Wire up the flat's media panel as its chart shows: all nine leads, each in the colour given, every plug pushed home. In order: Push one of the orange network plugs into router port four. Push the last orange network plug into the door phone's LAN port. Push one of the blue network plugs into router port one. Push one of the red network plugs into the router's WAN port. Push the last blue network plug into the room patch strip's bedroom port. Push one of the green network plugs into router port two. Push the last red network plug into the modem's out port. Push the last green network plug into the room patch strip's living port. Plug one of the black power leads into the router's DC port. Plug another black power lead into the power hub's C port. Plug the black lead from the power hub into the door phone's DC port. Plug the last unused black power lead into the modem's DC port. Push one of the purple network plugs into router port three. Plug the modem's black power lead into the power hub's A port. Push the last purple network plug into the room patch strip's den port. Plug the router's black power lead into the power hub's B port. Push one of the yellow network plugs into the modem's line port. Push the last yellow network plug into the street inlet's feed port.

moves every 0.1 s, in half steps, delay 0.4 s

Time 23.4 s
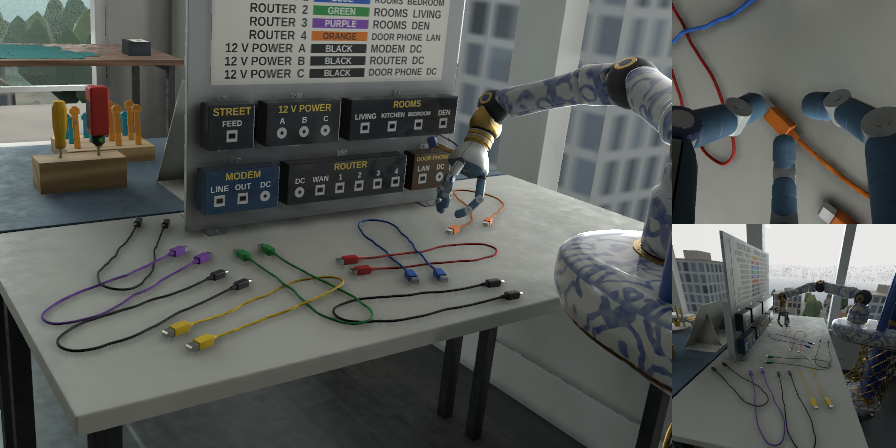C519 R569617639465580451546560565030t500477646i520511647m480512646e643543612

R520516487
R512518493
R505516497
R501512498
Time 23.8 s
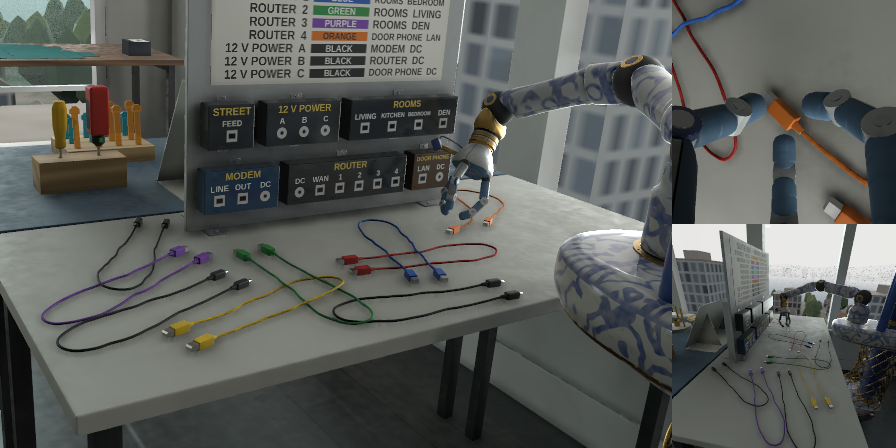C519 R572618637465580451546560565030t500477646i520511647m480512646e647541611

R500510500
R500508500
R497506497
R492502493
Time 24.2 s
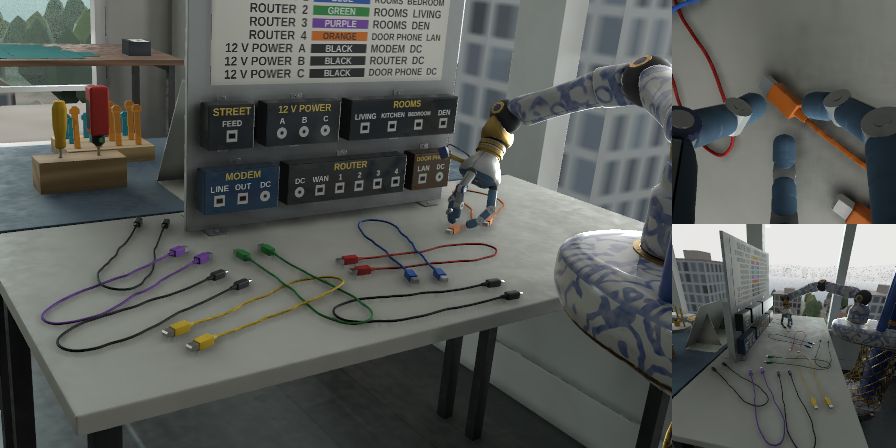C519 R575622635464580451547561564030t500477646i520511647m480512646e650541611

R492502493
R493504496
hold
R498504499
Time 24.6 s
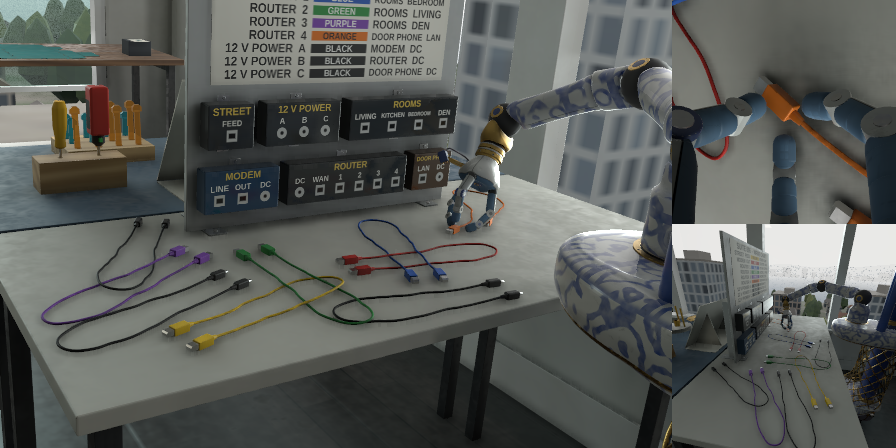C519 R575624635464580451547561564030t500477646i520511647m480512646e650543611

hold
hold
Rt500502500i498500500m501501501
R500506500500502500500t500504500i496499500m503499500
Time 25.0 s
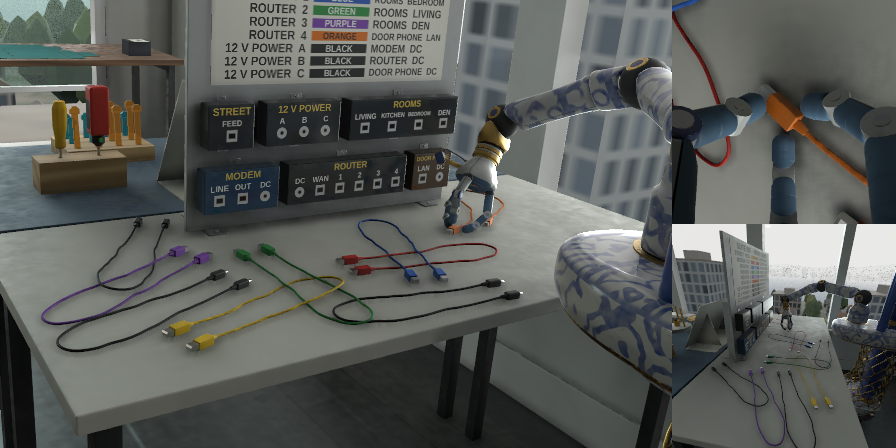C519 R574624634464580451547560564029t500477646i519510646m481510646e649543611

Rt500504500m504499500
R500506500t500504500i496499501m504500501
Rt500504500i497499501m503500501e502506501
Rt500504500i497500501m503500501
Rt500504500i496499500m504500500
R499504498t500504500i500502500m500503500
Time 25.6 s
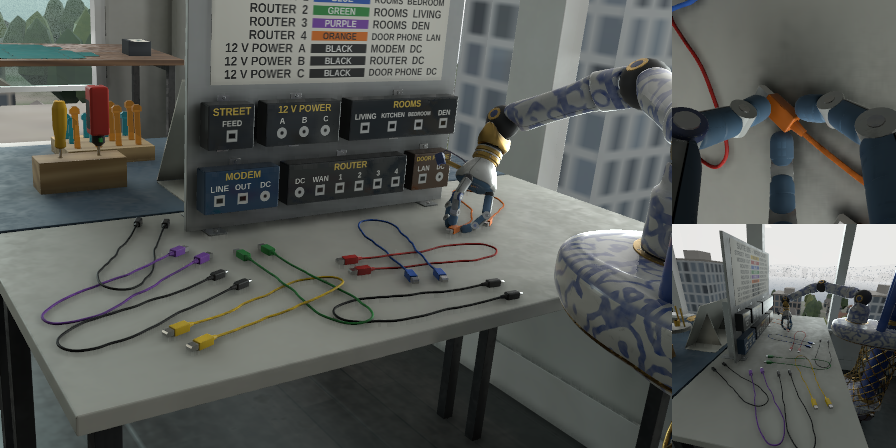C519 R574625634464580451548560564021t500481646i516508646m484508646e649543611

Rt500504500m499503500
R499500498t500505500
R500488500t500502499i495500499m504500499
R500472500t500504497i490496496m509496497
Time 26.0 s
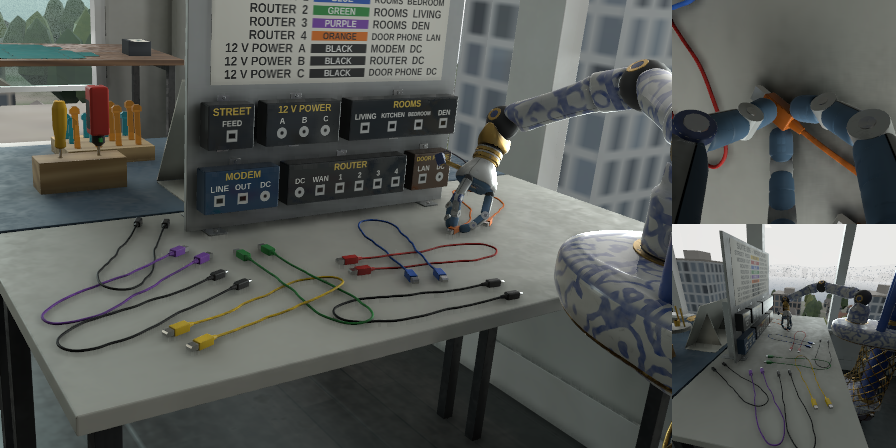C519 R574625634464580451548560564013t500486646i514505647m486506646e649543611

R500450494i491496496m508496497
R498436487t500503498i491496496m509496496e515460492
R495442480i490497495m510497495e515462490
R495456476t500503499i489496495m511496495e511468491
